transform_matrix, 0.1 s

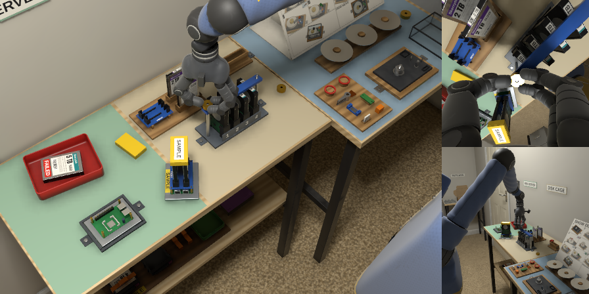R 685 217 123, 1 0 -100, -73 -68 0, 12, tips 0 -18 157, 15 17 159, -15 16 159. Camera -95 732 1170, 50 -36 -79, -58 -81 0
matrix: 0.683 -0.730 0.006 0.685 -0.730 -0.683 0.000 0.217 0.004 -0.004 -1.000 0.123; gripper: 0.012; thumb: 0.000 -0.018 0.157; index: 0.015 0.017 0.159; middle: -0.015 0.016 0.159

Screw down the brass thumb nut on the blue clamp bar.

matrix: 0.303 -0.953 0.004 0.685 -0.953 -0.303 -0.002 0.215 0.003 -0.003 -1.000 0.124; gripper: 0.000; thumb: 0.000 -0.003 0.150; index: 0.015 0.004 0.153; middle: -0.015 0.003 0.153
